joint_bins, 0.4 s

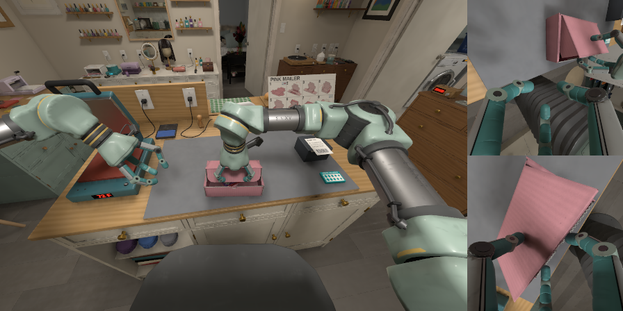R joints 94 16 -90 108 -132 110 56, 466 -8 982, 19 0 -98, -98 -1 -19, 73, tips 0 -46 146, 38 23 146, -37 23 146. L joints 103 68 -97 114 -81 80 -41, 420 228 1044, 0 -58 -82, 49 -71 50, 44, tips 0 30 147, 26 -15 147, -26 -15 147. Torso joints 363. Base. Head -1 43. Camera 108 1 1403, 73 -1 -68, -2 -100 0

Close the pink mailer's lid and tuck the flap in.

126 127 117 150 100 128 153 91 128 132 128 126 127 128 130 126 129 128 128 128 128 128 128 128 80 128 128 128 128 128 128 128 128 128 128 128 128 128 128 128
